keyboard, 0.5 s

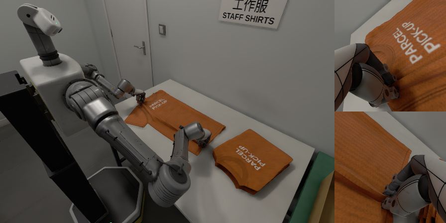R 190 771 645, 1 100 1, 71 -2 70, 0, tips 17 40 135, 24 53 135, 7 54 137, -11 51 132. L -220 771 1067, 0 100 1, -72 1 -70, 0, tips 16 -38 135, 25 -54 136, 5 -55 136, -11 -51 132. Base. Camera 792, -1 63 78, 100 2 0

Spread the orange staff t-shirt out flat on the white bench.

R> d14 r20 w14 thumb 0 1 1 L> d14 r20 w14 x1
